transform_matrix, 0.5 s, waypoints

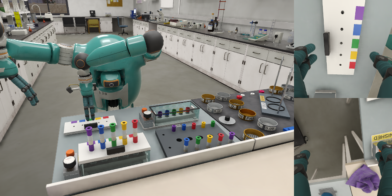R 553 -316 237, 1 0 -100, 0 100 0, 126, tips 0 -75 146, 12 74 147, -12 74 147. L 366 -96 86, -1 0 -100, -99 -16 1, 106, tips 0 62 146, 12 -61 147, -12 -60 147. Camera 1217 45 527, -90 14 -41, 15 99 1
right matrix: -1.000 -0.001 0.007 0.553 -0.001 1.000 0.002 -0.316 -0.007 0.002 -1.000 0.237; gripper: 0.126; thumb: 0.000 -0.075 0.146; index: 0.012 0.074 0.147; middle: -0.012 0.074 0.147
left matrix: 0.155 -0.988 -0.013 0.366 -0.988 -0.155 -0.002 -0.096 0.000 0.013 -1.000 0.086; gripper: 0.106; thumb: 0.000 0.062 0.146; index: 0.012 -0.061 0.147; middle: -0.012 -0.060 0.147

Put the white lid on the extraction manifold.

right matrix: -1.000 -0.001 0.007 0.553 -0.001 1.000 0.003 -0.316 -0.007 0.003 -1.000 0.237
left matrix: 0.158 -0.987 0.001 0.370 -0.987 -0.158 0.000 -0.097 0.000 -0.001 -1.000 0.018; thumb: 0.000 0.063 0.146; middle: -0.012 -0.061 0.147
